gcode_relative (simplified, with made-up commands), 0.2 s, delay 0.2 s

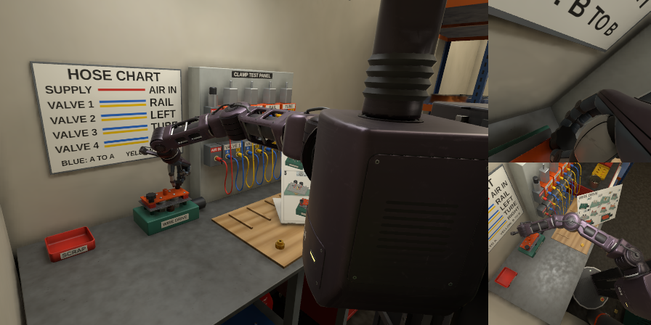R 478 -585 122, -1 0 -100, -26 -97 0, 26, tips 14 19 104, 20 58 105, 6 59 105, -9 34 55, -18 33 50. Base. Camera 203 325 497, 4 -95 -30, -100 -5 4

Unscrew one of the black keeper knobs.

G91 G1 X-0.5 Y0.2 Z0.8 A0.4 B-0.2 C22.0 S9.7
M100 (index) 0.0 -1.7 -1.0
M100 (middle) 0.8 -1.7 -0.9
M100 (ring) 0.1 0.2 -1.1
M100 (little) 0.7 0.2 -1.6
